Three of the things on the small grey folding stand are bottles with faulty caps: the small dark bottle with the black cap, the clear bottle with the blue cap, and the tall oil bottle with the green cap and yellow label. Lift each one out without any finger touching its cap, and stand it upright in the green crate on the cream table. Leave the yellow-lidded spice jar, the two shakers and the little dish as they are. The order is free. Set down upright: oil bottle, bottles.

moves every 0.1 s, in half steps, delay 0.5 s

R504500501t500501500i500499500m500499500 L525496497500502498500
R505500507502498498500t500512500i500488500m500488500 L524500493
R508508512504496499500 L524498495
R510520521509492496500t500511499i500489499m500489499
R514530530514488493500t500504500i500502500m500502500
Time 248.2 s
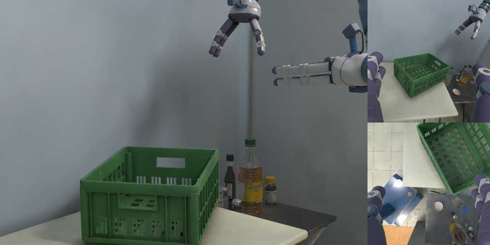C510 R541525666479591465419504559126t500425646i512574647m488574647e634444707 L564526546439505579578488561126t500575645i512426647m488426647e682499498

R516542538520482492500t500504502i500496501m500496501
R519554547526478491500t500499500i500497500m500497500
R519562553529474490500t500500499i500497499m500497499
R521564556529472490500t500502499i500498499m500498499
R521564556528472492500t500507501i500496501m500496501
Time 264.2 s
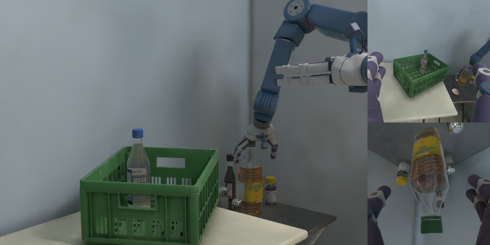C510 R565621750492586551401501484113t500434646i512565647m488565647e607501748 L564526546440506580579487560126t500575645i512426647m488426647e680496499

R506516518t500502500i500496500m500495500
R507512514t500504500i500496500
R506506510t500504500
Rt500504500m500499500
Ri500498500m500497500
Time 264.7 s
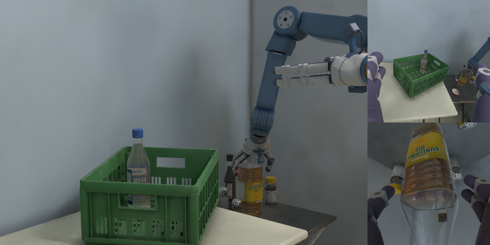C510 R563634759492586551401501484100t500440646i512558647m488557647e598507742 L564526546440506580579487560126t500575645i512426647m488426647e680496499

Rt500507501i500494501m500493501
R509496506t500508500i500491500m500491500
Rt500510500i500489500m500501500
Rt500508500i500489500m500501500
Rt500495500i500494500
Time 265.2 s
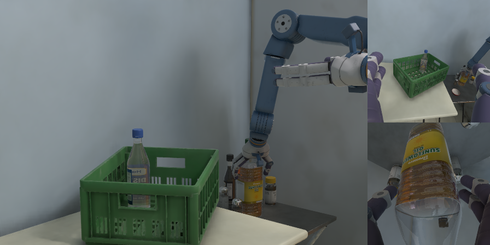C510 R563637760492586551401500484091t500445645i512553647m488553647e596510740 L564526546440506580579487560126t500575645i512426647m488426647e680496499

Rt500504500i500494500m500491500
Rt500515499i500487499m500484500
Rt500525497i500481497m500479498
Ri500481498m500481499
Rt500524497i500478497m500477498
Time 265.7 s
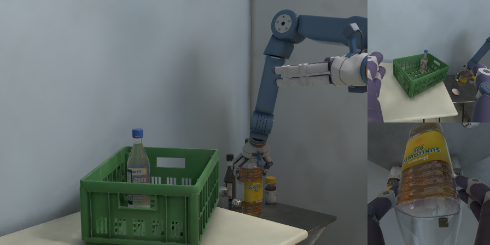C510 R563637760492586551401500483079t500452646i512545647m488552647e596510740 L564526546440506580579487560126t500575645i512426647m488426647e680496499

Ri500478497
hold
hold
R509480504
R509460504
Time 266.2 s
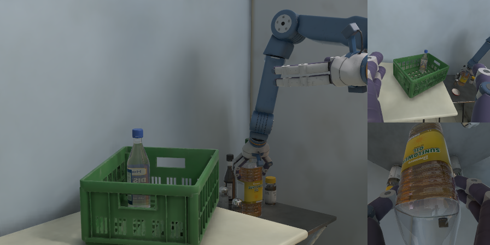C510 R563637761492586551401500483074t500454645i512543647m488548647e596510740 L564526546440506580579487560126t500575645i512426647m488426647e680496499

R503432503502500500500
R497404493502498500500
R483388482502494500500
R473386474502492500500
R464388470502490498500
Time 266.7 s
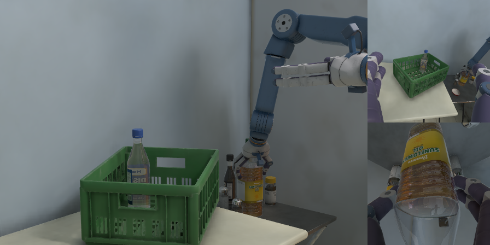C510 R563636761492586551401501484074t500453646i512542647m488547647e597509741 L563526546440506580579486560126t500575645i512426647m488426647e680496499

R460390467502490498500
R459392463502488500500
R462394459500486500500
R465396456500484500500
R465398454500484500500
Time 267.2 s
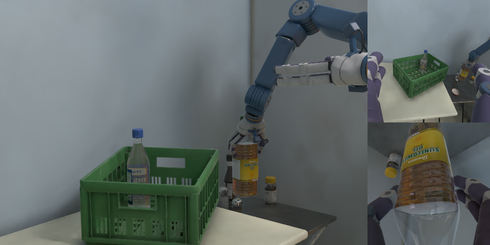C510 R557614755489586550402500479073t500453646i512542647m488547647e612502752 L564526546440506580579487560126t500575645i512426647m488426647e680496499

R464402449500484500500
R463402445500482500500
R464404441500480500500
R464406437500480502500
R461408432500478502500
